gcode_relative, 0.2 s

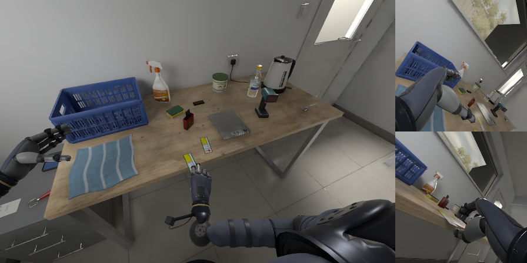R 451 -160 16, 78 -32 -54, 50 -20 84, 26, tips 15 26 125, 24 67 125, 7 67 125, -10 40 66, -21 39 59. L 563 216 252, 12 -99 -10, -97 -9 -21, 96, tips 15 12 123, 21 -106 124, 4 -106 125, -13 -107 122, -28 -104 102. Camera 126 -31 590, 67 -28 -69, -38 -92 0

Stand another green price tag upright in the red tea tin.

T1 G91 G1 X7.2 Y1.5 Z-9.8 A-0.4 B-2.6 C-1.3 S26.6
